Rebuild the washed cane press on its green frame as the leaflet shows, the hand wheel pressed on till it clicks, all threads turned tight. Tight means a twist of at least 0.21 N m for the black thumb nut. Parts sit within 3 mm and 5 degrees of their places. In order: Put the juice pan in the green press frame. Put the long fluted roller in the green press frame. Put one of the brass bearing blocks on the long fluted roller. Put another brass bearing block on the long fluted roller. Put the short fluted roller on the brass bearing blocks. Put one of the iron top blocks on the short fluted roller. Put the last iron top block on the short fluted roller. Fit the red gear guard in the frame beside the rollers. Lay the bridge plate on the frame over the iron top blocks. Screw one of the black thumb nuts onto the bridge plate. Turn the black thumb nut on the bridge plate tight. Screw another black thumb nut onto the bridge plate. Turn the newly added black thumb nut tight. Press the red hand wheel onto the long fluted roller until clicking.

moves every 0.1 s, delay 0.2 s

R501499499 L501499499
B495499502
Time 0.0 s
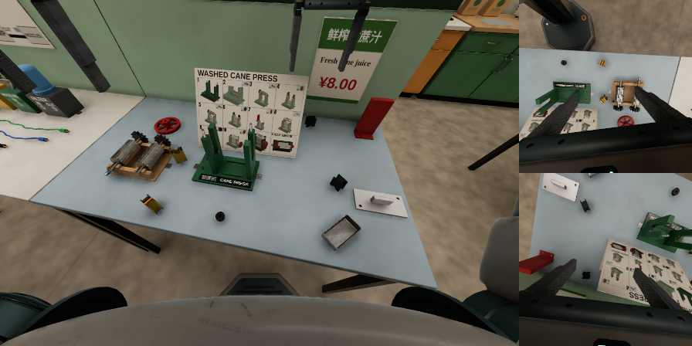C553 R543555386500600500400500499128e602502326 L414542332500600500400500499128e359495270 E500552

B483497505
B467494510
B455491514
B450490515
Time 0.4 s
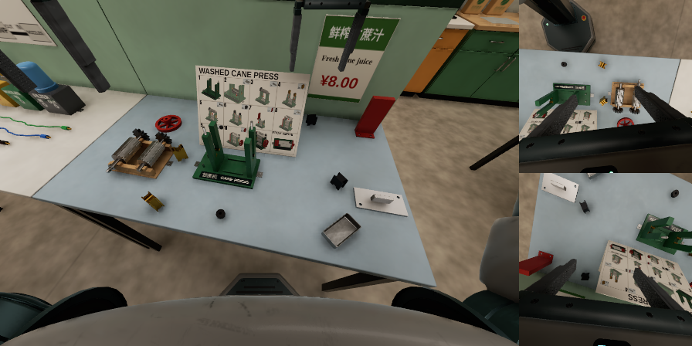C553 R543555385500600499400500499128e602502325 L414542331500600499400500499128e359495270 E500552

R502498496 B453490514
B463492511
B478496507
hold
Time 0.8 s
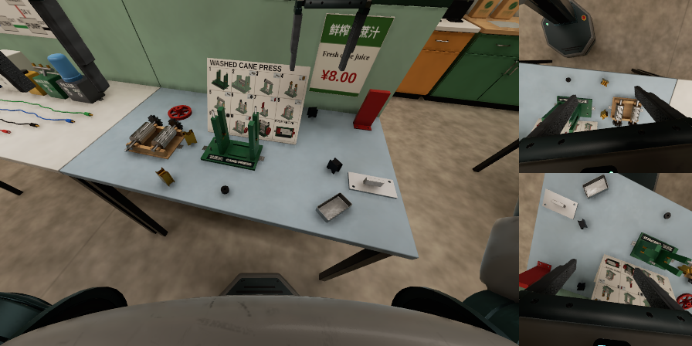C552 R543553386500600501400500499128e602502329 L414541332500600501400500499128e359495275 E500552

hold
hold
hold
hold
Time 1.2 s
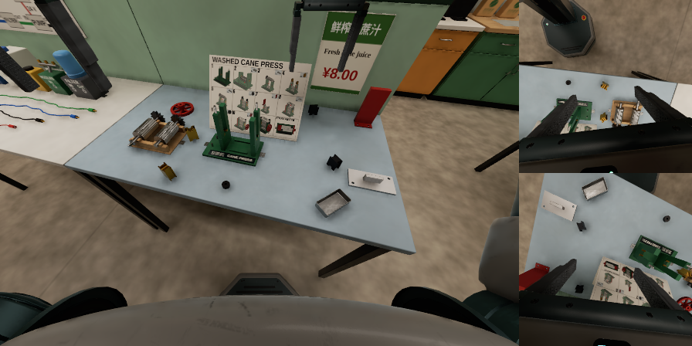C553 R543555387500600499400500499128e602503325 L414542333500600500400500499128e360495270 E500552

hold
hold
hold
hold
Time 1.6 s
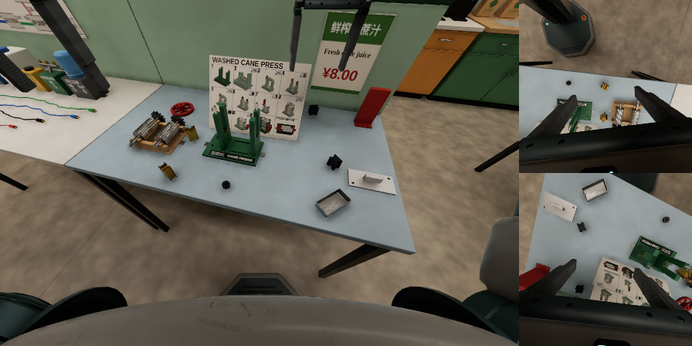C553 R543554386500600500400500499128e602502326 L414541332500600500400500499128e359495271 E500552

hold
hold
R508487495500498500494 L516506496500503500500
R518478493500496500487 L531515496500506500495
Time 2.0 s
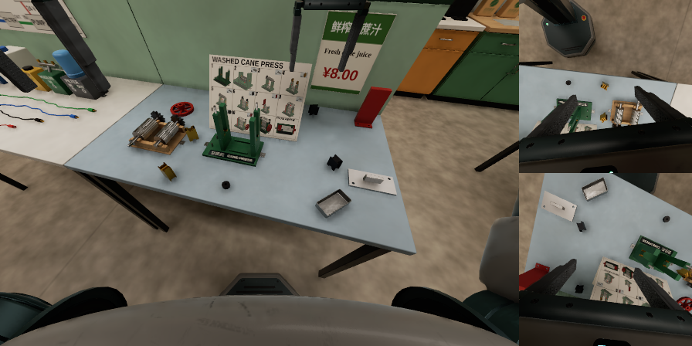C553 R543555386500600500400500499128e602502326 L414542332500600500400500499128e359495270 E500552

R536479489500494500500 L548523495500509500500
R552489484500493500493 L557526494500511500497e522486525
R562497480500492500500 L562528493500512500500e527484529
R565500478500492500493 L563529492500513500497e531484532
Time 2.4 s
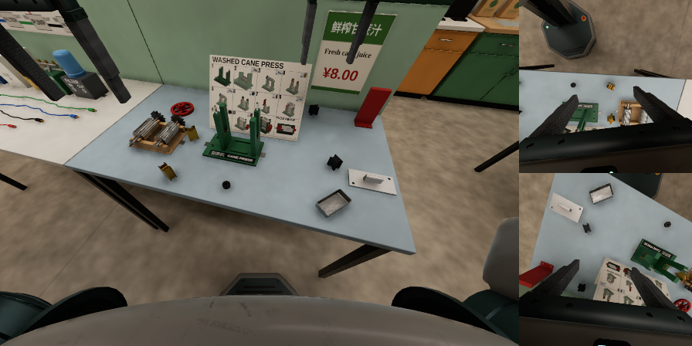C553 R551549384500600500400500494108e606501323 L425547331500600500400500506119e362494274 E500552

R565501478500491500500 L562530492500513499500e534487535
R563501478500491500492 L562531493500513499497e537488537
R563500478500491500500e542512470 L561531493500512499500e541489539
R563500478499492500493e539512470 L562531493500512499497e545490540
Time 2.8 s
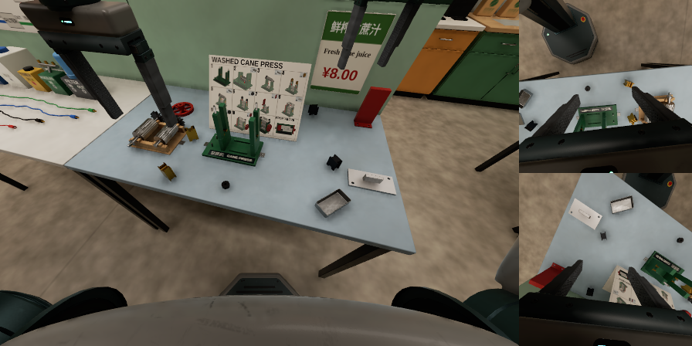C553 R572549377500600500401500484093e622504314 L446558329499600500402499522113e372487284 E500552

R564500478499492500500e535508468 L562530492500512499500e549493541
R564501478499492500493e532506466 L562530493500513499497e552496541
R563500478500492499500e530507466 L561530493500513499500e555498540
R562500478500492499493e528512469 L561531493501513499497e558501538
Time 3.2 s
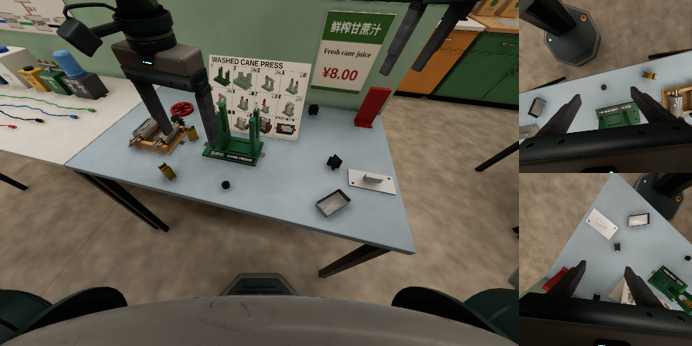C553 R595550370499600500403499474079e637508303 L467569327499600500407499536107e387483298 E500552

R562500479500491499500e525511469 L561531493501512498500e561504536
R562500479500491500494e523508469 L561531493500512498497e563507534
R561502479500491499500e521510470 L561530493500512499500
R557505480500492499500e519514474 L561530493500513499497
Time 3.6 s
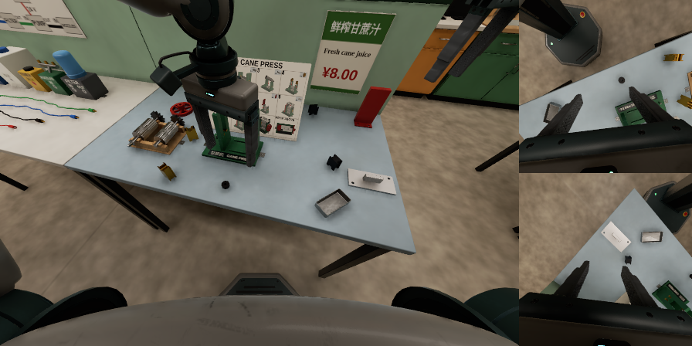C553 R617550363499600500407500464066e648511291 L488580325499600500413499550101e407482311 E500552

R542513484500494499500 L561530493500513499500
R525520490500496499500 L561531494500513499497
R509516496 L561531494501512499500
R502508498500499499497 L560531494501512498497e566524515
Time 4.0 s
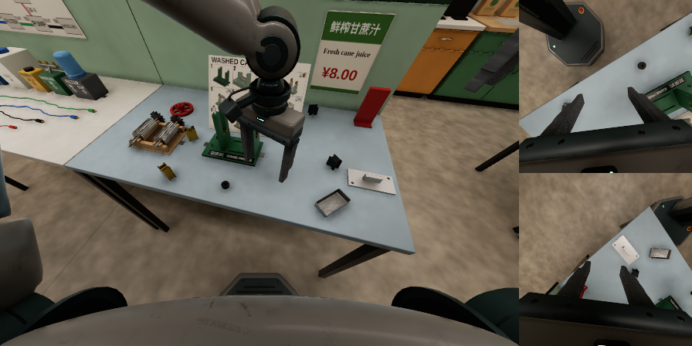C553 R635553357499600500410499456066e655516281 L509591324499600499422499562095e430486322 E500552

R499501499500500500497 L560530493501512498500e563526512
R499499498500500500500 L560530493500513499497e563529509
L561530493500513499500e563532506
L561530494501512499497
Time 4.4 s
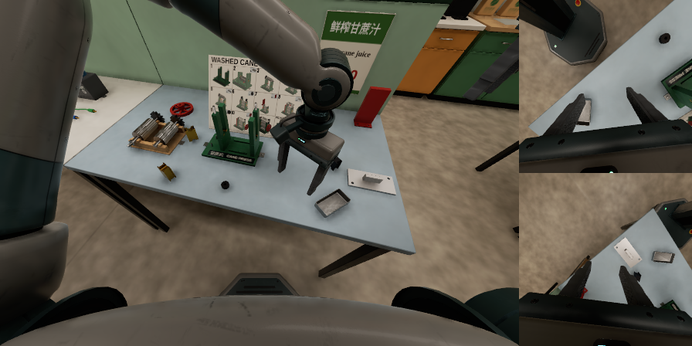C553 R637557357500600500411500454063e657519279 L531602321499600500432500573089e453494327 E500552

L559532494501512499500
L554533494501511499500
L539533495501509499500
L523531498501506499500
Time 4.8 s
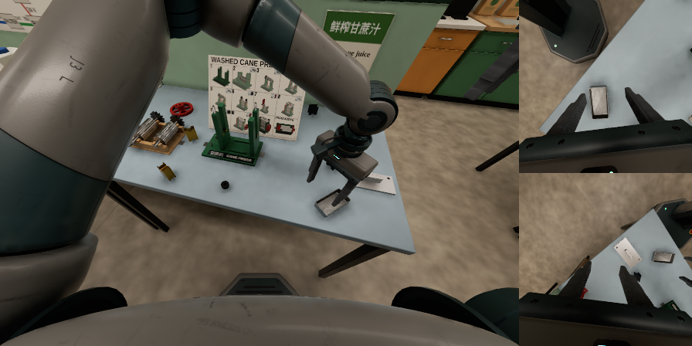C553 R637557357500600500411500454063e656519279 L552613319499600499444500583086e474505329 E500552

L509521500501504499500e511524505
Le503514504
hold
hold
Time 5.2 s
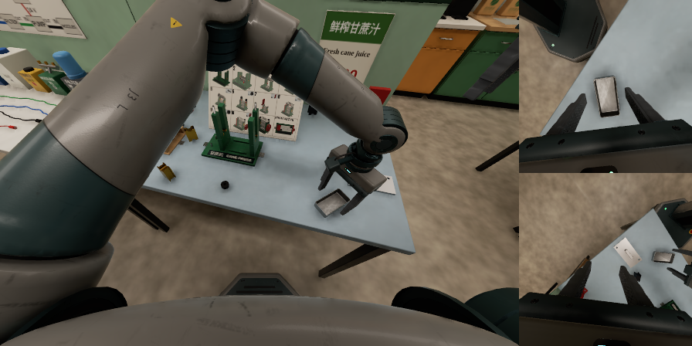C553 R636557357500600500411500454063e656519279 L560623319499600500450500587086e485516329 E500552

R499498498
hold
hold
R498498499
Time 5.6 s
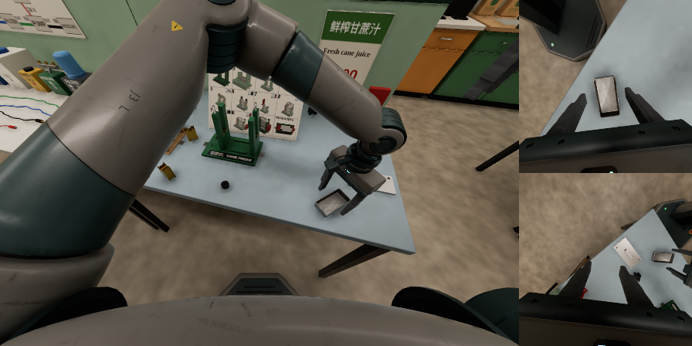C553 R637557356500600500411500454063e656519279 L560623319499600500450500587086e485517330 E500552

R497497498 L498498498
hold
hold
L499499499
hold
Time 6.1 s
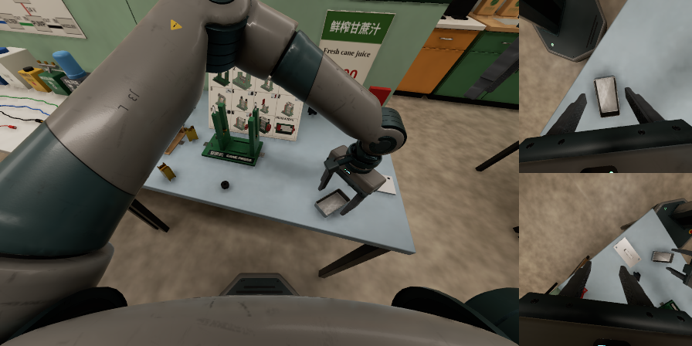C553 R636556356500600500411500454063e656518279 L560622319499600500450500587086e485516330 E500552

hold
L499511500500499499500e500516506
L499522501e498530511
L498529501e499535512
L499526501e500531509
L499516500e500522506
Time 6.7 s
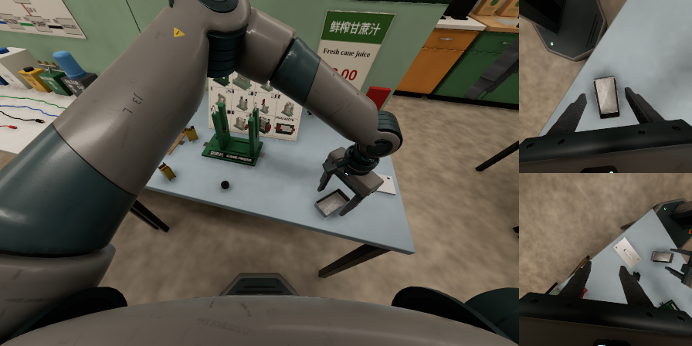C553 R636556356500600500411500454063e656518279 L560626319500600500450500586086e485520332 E500552

L499507499e500513503
L499501499e501506501
L499499499500500500460e501502500
L499499499500500500460
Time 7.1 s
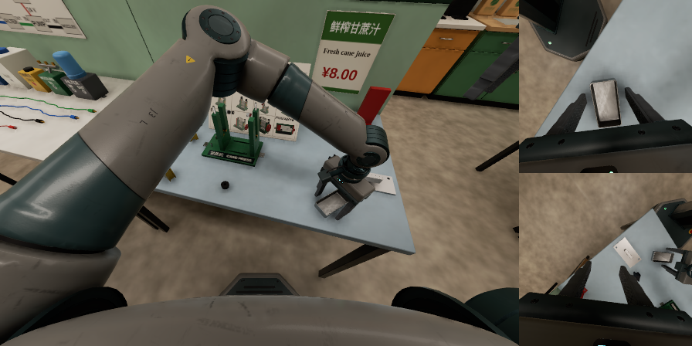C553 R636557356500600500411500454063e656518279 L560633319500600500450500586086e484529334 E500552

L499499499500500500460
L499499499500500500490
L499499499500500500490
L499499499500500500490
hold
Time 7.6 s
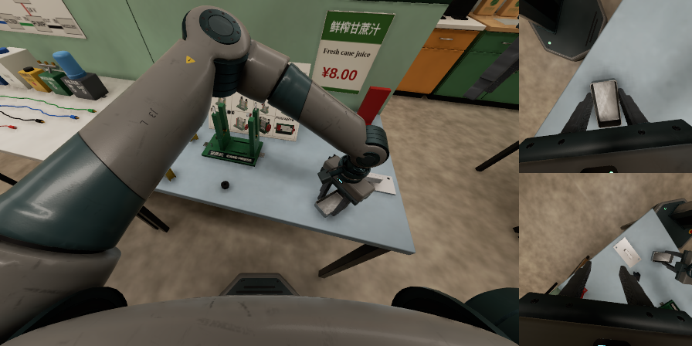C553 R636557356500600500411500454063e656518279 L560633319500600500449500586055e484529334 E500552

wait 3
L499487499
L499473499
L499455499500503500500
L498445500500506500500e489472496
L492441505500509500500e482471498
L483443512500511500500e474473500
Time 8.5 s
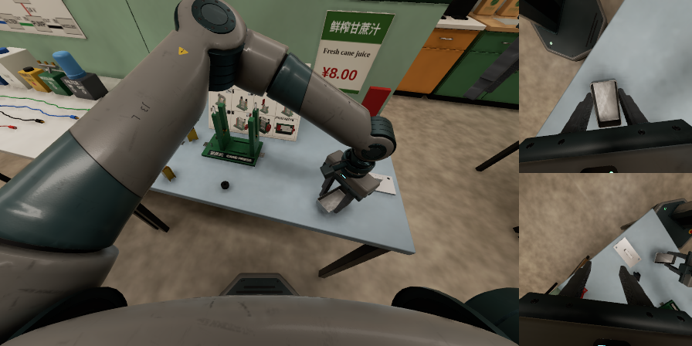C553 R636557356500600500411500454063e656518279 L560626319500600500450500587055e483524333 E500552

L471452522500512500500e463481506
L461463531500512500500e455488509
L454471537500511500500e451493510
L452475539500511500500e450496509
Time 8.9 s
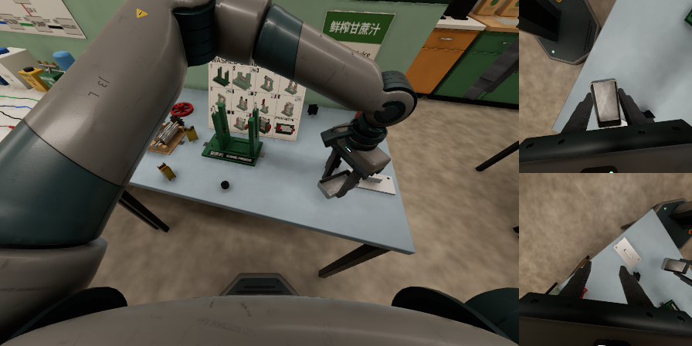C553 R636556356500600500411500454063e656518279 L555606323500600500461500592055e474514333 E500552

L451476538500511501500e452497507
L452477538500511501500e453498505
L452477538500511501500e455499503
L452476539500510500500e456499501
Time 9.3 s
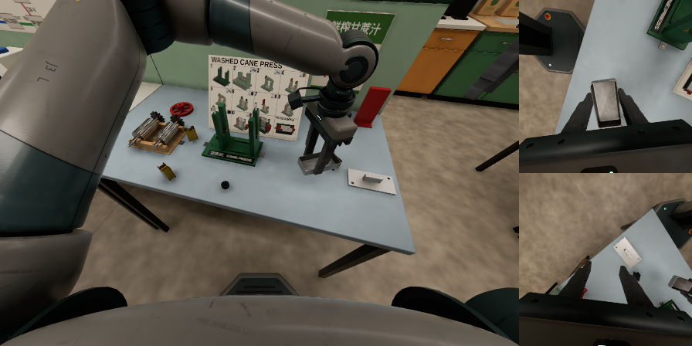C553 R636556356500600500411500454063e657518279 L539597337501600500474500597055e455512336 E500552

L452476539500510500500
L452476539501511500500
L452477538501511501500
L451477538501511501500
